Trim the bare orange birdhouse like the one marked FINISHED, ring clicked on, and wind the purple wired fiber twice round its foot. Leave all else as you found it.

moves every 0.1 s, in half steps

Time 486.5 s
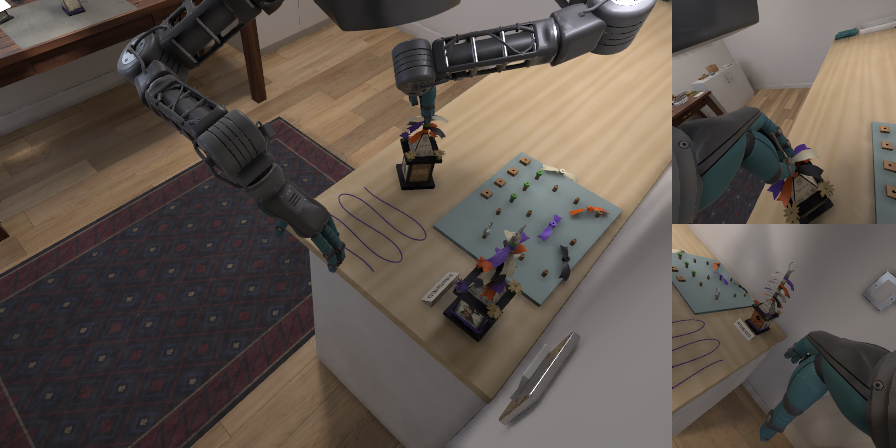C552 R490649360500600500590500457096t515488623i521606624m504606625r487607622e414615438 L555651453525597500495502400008t515468624i524445626m507444626r490459562e622587438

Lt500504500i500496500m500495500
Lt500509500i500486500m500487500r500500501
Lt500508500i500488500m500489500r500501502
Lt500503500i500492500r500501503
Lm500498500
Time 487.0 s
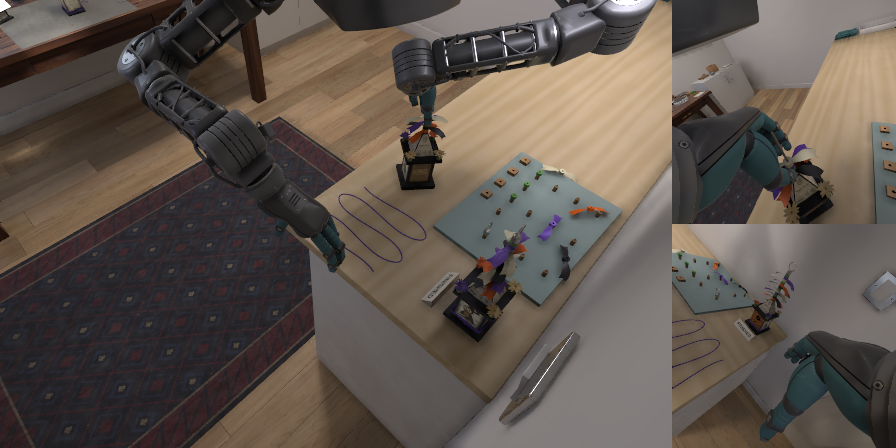C552 R490649360500600500590500457096t515488623i521606624m504606625r487607622e414615438 L555651453525597500495502400028t514476624i524432626m507432625r490460565e622587438

Lr500500502
hold
L500498500
L500494500
L500480500
L500462500501500503500
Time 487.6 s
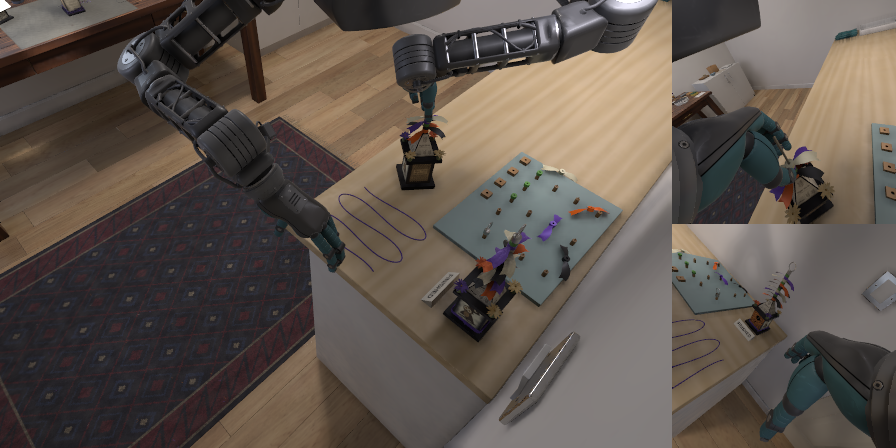C552 R490649360500600500590500457096t515488623i521606624m504606625r487607622e414615438 L555648453525597501495502400027t515475624i524432626m507432625r490460566e623586438

L500440500
L500422500e508460497
L510422498
L528438497502498501500
L551474495504494506500
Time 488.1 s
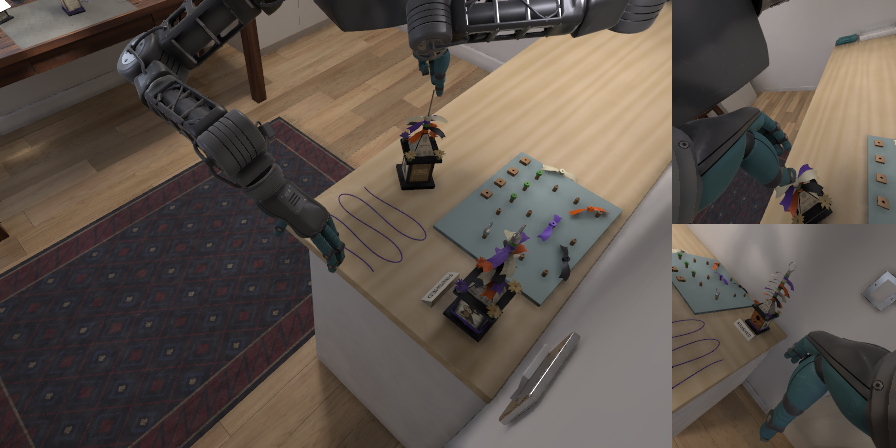C552 R490649360500600500590500457096t515488623i521606624m504606625r487607622e414615438 L558631453523597501496502400027t515474624i524432626m507432625r490460566e627578439

L574516487505490509500e575490543
L586552475505488509500e582486551
Re500500500 L591576464502486510500e575506556
L588590457499486511500e566534558
L584596455498484510500e554536555
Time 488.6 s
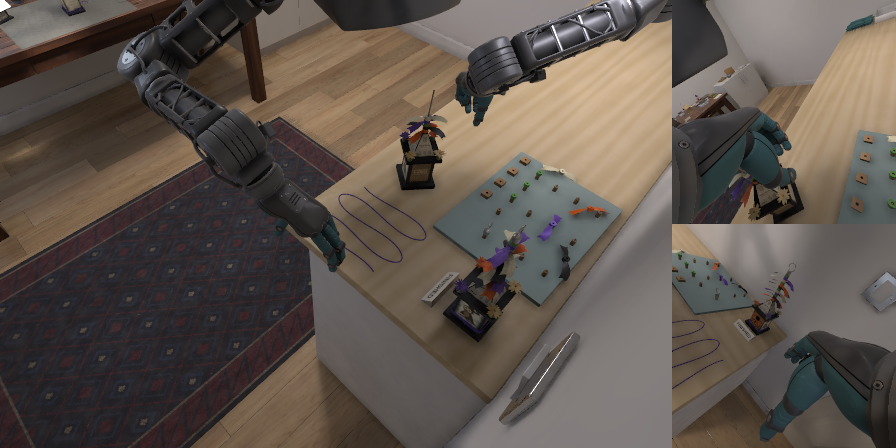C552 R490649360500600500590500457096t515488623i521606624m504606625r487607622e414614438 L581648445513599505508504400027t515474624i524432626m507432625r490460566e647580453

L584600455498484510500e543536550
L584598455495484511500e536534547
L583600457495486511500e526536540
L583598458493486510500
L573590465494486508500
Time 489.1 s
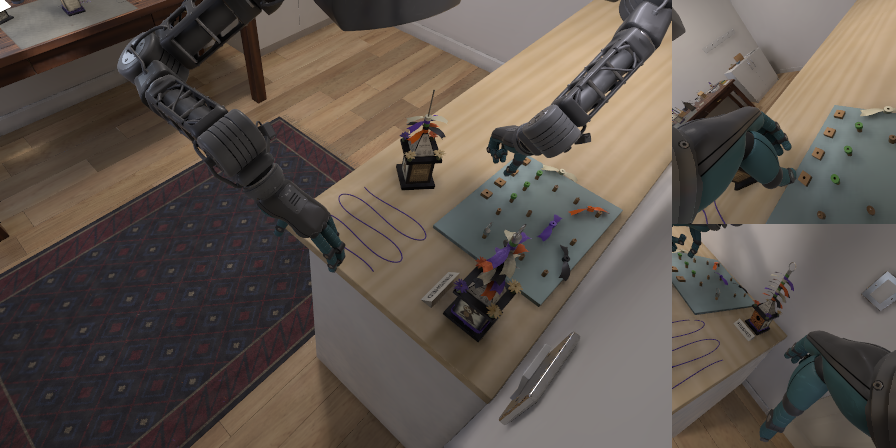C552 R490649360500600500590500457096t515488623i521606624m504606625r487607622e414615438 L603675433503600503522502402027t515474624i524432626m507432625r490460566e656590464

L559576472495490506500
L540554481496494505500
L520532489497496503500
L508516497497498501500
hold
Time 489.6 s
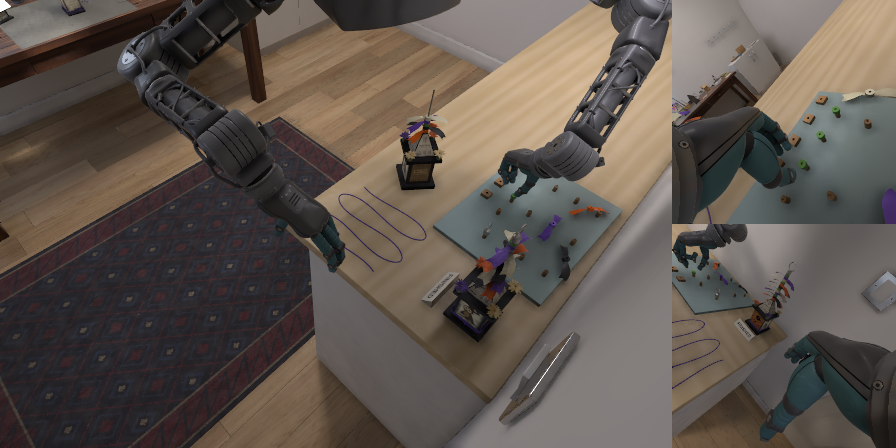C552 R490649360500600500590500457096t515488623i521606624m504606625r487607622e414615438 L610686430499600500527501404027t515474624i524432626m507432625r490460566e656595468

hold
hold
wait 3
L504508500
L509518500
L513528500498500499500
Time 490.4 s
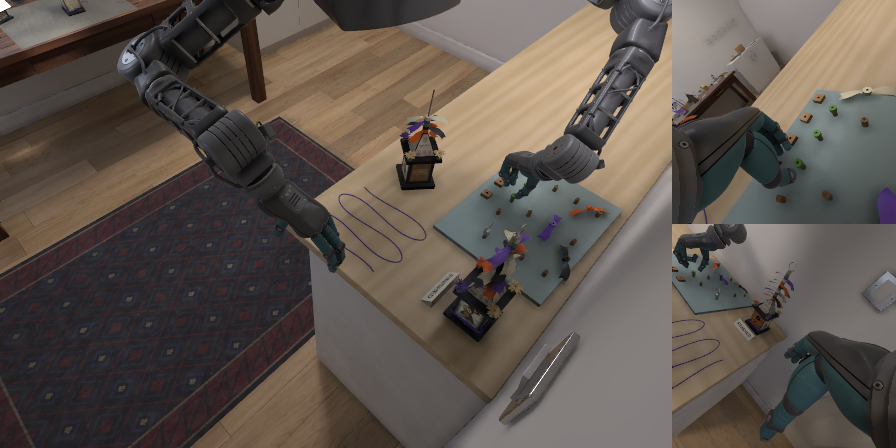C552 R490649360500600500590500457096t515488623i521606624m504606625r487607622e414615438 L612688429499600500527500404027t515474624i524432626m507432625r490460566e656596468

L513534500
L510528498
L504518500
hold
L500502500
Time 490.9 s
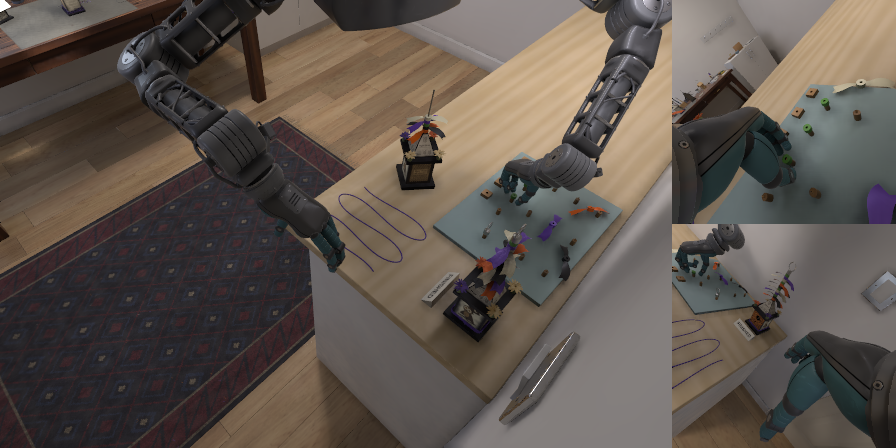C552 R490649360500600500590500457096t515488623i521606624m504606625r487607622e414615438 L613693429500600499527500404027t515474624i524432626m507432625r490460566e655599468

hold
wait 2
Lt500495500i500506500m500505500
hold
Li500506500m500506500
Lt500496500i500506500m500506500
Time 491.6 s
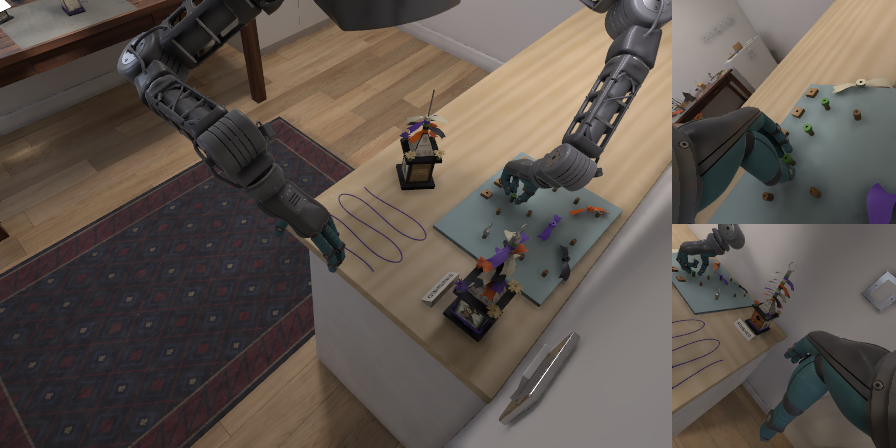C552 R490649360500600500590500457096t515488623i521606624m504606625r487607622e414615438 L613693429500600499527499404018t515470624i524438626m507437625r490460566e655599468

Lt500496500i500506500m500506500
Lt500496500i500506500m500506500
Lt500496500i500507500m500506500
Lt500496500i500502499m500503499
Lt500499500i499502499
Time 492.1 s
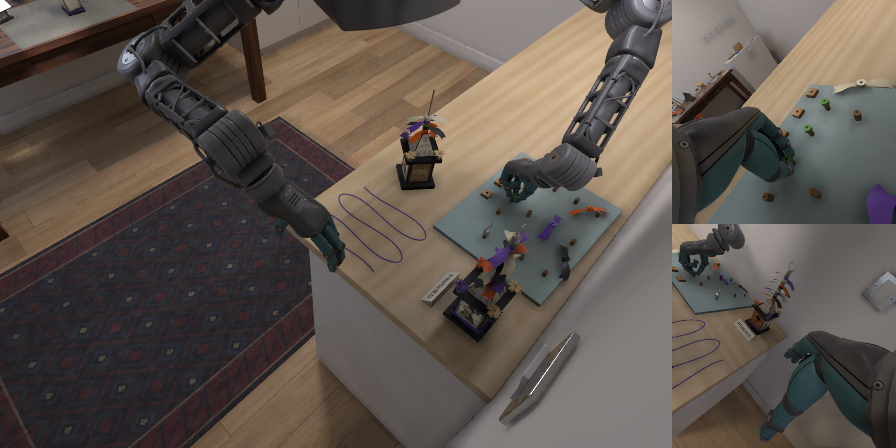C552 R490649360500600500590500457096t515488623i521606624m504606625r487607622e414615438 L613693429500600499527500404006t515466625i525445626m507444626r490460566e655599468

Lt500498499i499503499m499502499r500500499
hold
Lr500500498
hold
hold
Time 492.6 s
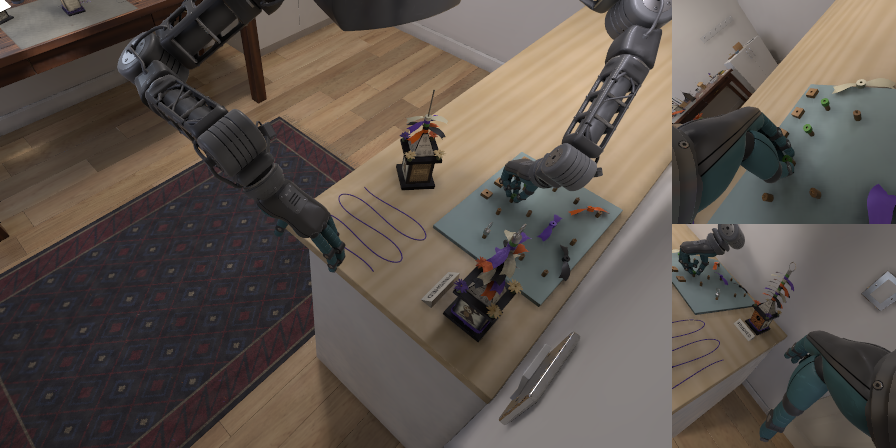C552 R490649360500600500590500457096t515488623i521606624m504606625r487607622e414615438 L613693429500600499527499404006t515466624i524445626m506444626r490460564e655599468

L501496498
L500492500
L497478501
L492462503
L480444511501502498500
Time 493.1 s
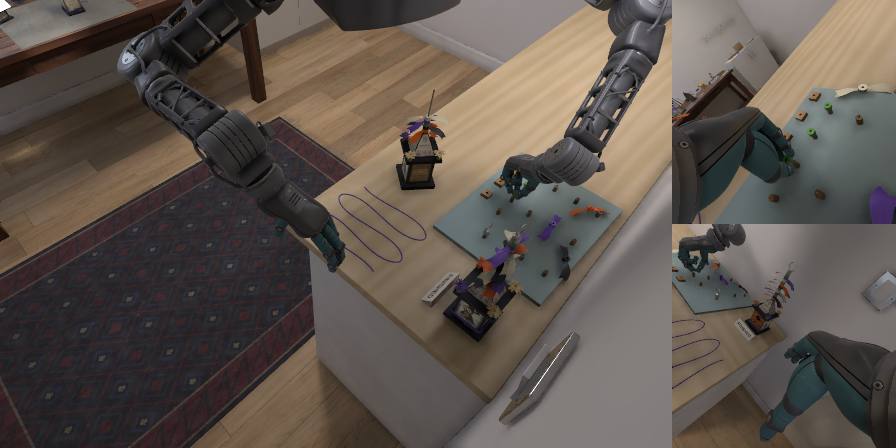C552 R490649360500600500590500457096t515488623i521606624m504606625r487607622e414615438 L613689430500600499527499404006t515466624i524445626m506444626r490460564e656597469

L464430521502504496500
L445416530503506497500e509466495
L434408534503506497500e503464488
L429406536504508495500e499466484
L426406537503508497500e494468480
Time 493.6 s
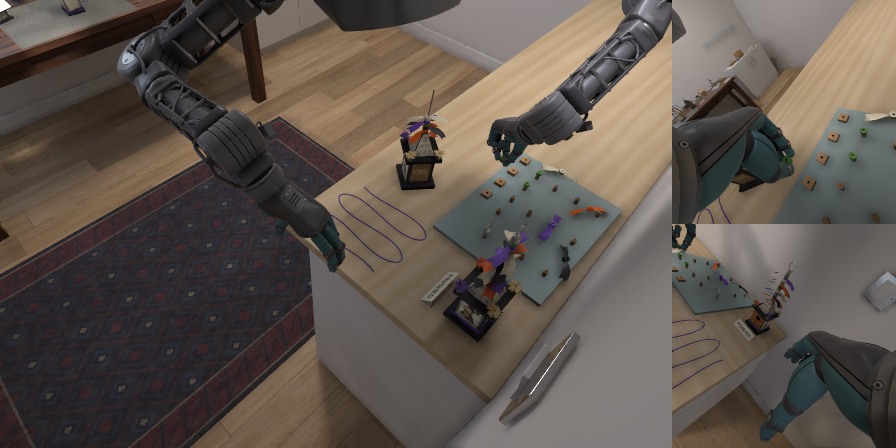C552 R491649360500600500590500457096t515488623i521606624m504606625r487607622e414615438 L598666437503600501521500402006t515466624i524445626m506444626r490460564e658588467

L426406537503508499500
L428404533503506499500
L429402531503506499500
L427402530502506501500e475462462
L423408529499506502500e469460457
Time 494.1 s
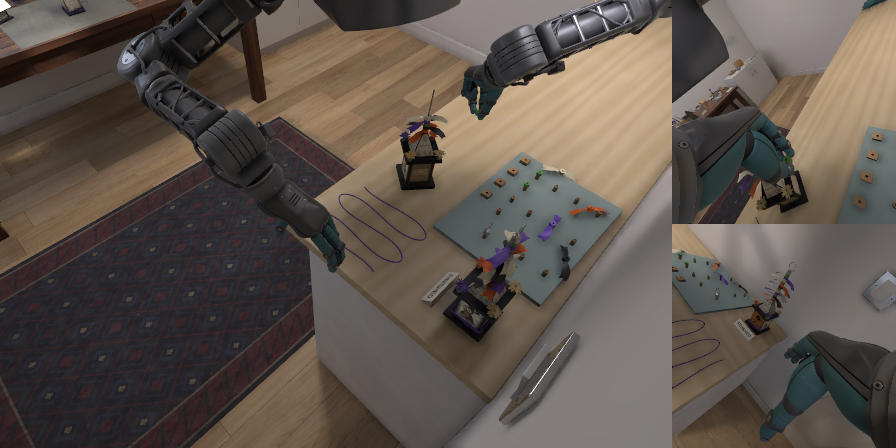C552 R490649360500600500590500457096t515488623i521606624m504606625r487607622e414615438 L578640446504600502515501401006t515466624i524445626m506444626r490460564e653580459

L420420527498506504500e459468455
Re500496500 L411444526498504504500e448484450
L409470522498504505500e438494448
L421498519e446504455
L439510514498502504500
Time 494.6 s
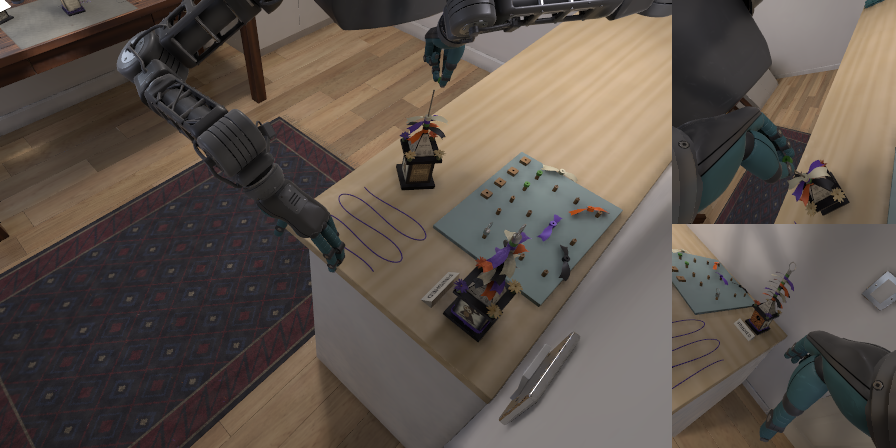C552 R490649360500600500590500457096t515488623i521606624m504606625r487607622e414615438 L556627453501600500511499401006t514466624i524445626m506444626r490460564e639575446

L464516506
L484512501
hold
hold
hold
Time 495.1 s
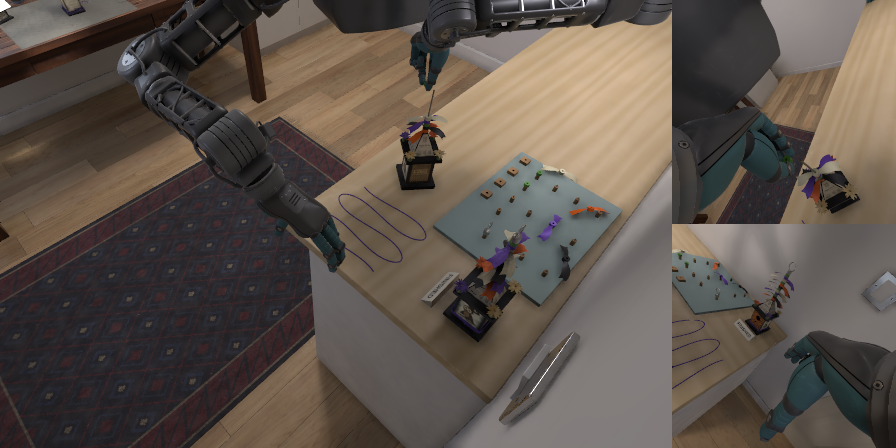C552 R490649360500600500590500457096t515488623i521606624m504606625r487607622e414615438 L551630453500600499510499401006t515466624i524445626m506444626r490460564e635577443

hold
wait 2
L507502499502500501500
L515502496
L520504494503500499500
L520506494503500499500
